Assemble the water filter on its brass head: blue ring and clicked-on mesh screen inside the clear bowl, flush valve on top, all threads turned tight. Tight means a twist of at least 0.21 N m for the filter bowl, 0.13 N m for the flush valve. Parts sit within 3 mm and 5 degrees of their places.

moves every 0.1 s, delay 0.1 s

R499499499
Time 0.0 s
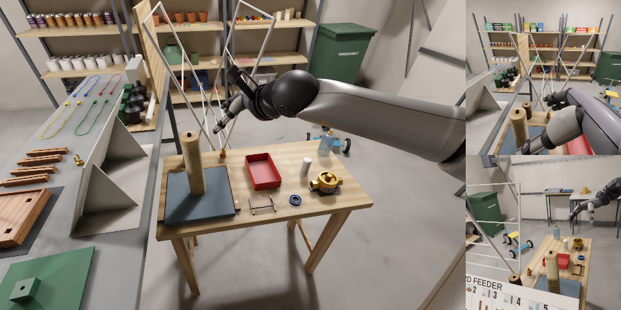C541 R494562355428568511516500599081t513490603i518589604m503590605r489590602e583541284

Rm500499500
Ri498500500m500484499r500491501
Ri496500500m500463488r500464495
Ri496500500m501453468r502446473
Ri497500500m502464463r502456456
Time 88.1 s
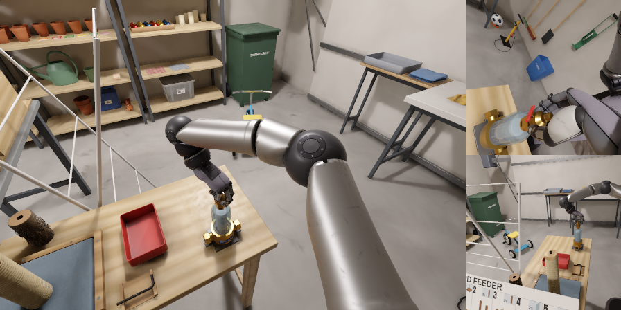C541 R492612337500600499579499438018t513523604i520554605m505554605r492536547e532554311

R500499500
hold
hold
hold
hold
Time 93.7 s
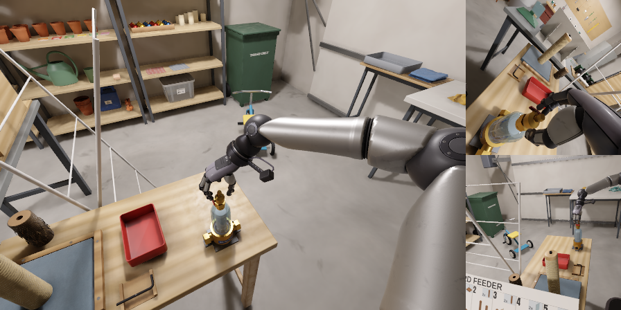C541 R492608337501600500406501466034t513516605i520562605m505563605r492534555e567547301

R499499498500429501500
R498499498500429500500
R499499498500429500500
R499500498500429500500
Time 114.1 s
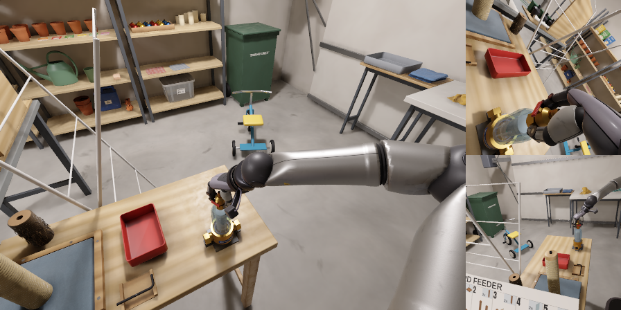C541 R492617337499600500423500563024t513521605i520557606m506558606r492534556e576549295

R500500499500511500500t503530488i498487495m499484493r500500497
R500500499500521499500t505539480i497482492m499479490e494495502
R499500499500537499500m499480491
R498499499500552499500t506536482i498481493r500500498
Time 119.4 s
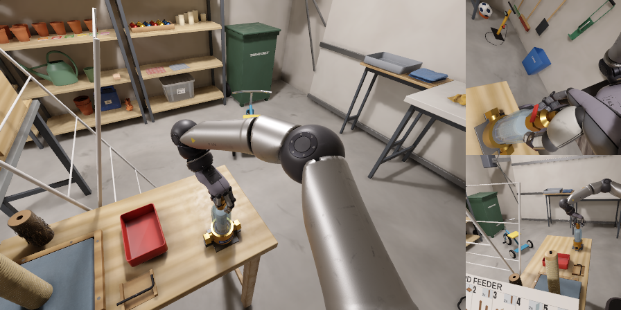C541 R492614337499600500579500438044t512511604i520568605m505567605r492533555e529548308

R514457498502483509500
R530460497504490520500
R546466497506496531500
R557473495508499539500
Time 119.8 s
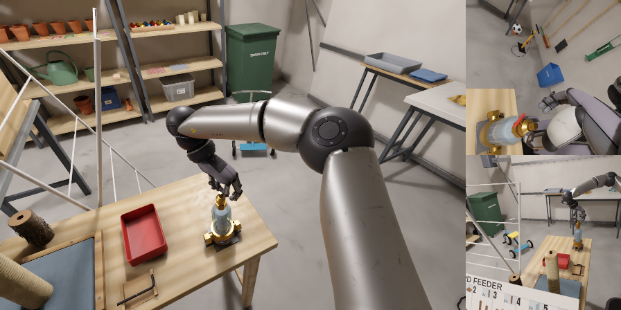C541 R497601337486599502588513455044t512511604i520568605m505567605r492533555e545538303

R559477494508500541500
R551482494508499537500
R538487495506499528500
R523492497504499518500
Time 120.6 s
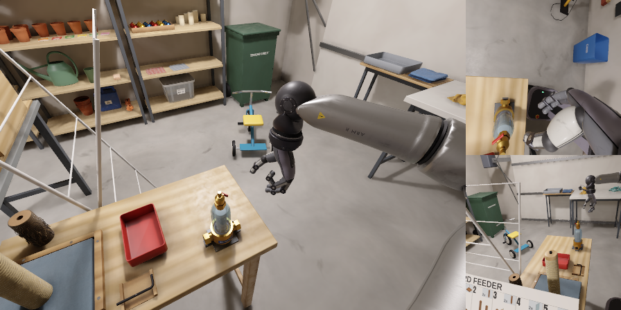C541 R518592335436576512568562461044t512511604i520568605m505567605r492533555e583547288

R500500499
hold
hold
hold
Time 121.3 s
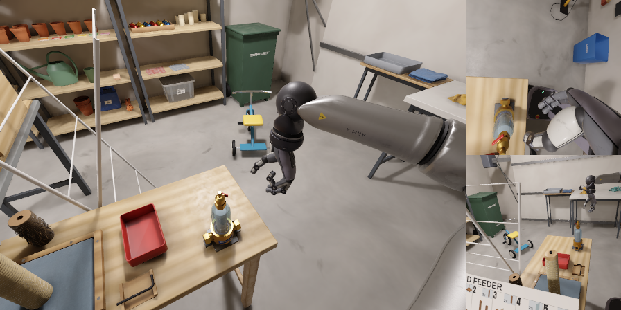C541 R518592335436576512568562461044t512511604i520568605m505567605r492533555e583547288

done
